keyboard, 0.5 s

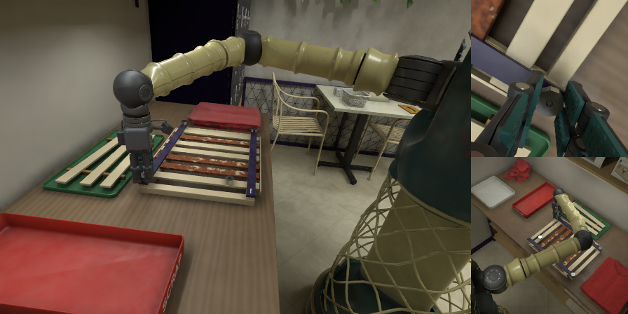R -222 394 576, 0 100 0, 20 0 -98, 24. Base. Camera 457, 4 49 87, 100 -8 0

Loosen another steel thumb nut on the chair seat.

> r1 q12 z12
